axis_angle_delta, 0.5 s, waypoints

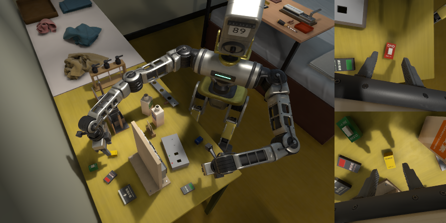R 569 -391 74, -9 15 -98, -85 -53 0, 52. L 463 85 66, -27 -21 -94, -62 78 0, 52. Base. Camera 906 73 995, -56 -26 -79, -41 91 0

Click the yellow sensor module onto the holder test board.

right position: -0.3 0.7 -4.6; rotation: -0.18 -0.87 0.46 0.2
left position: 0.0 0.0 0.0
base: 0.0 0.0 0.0
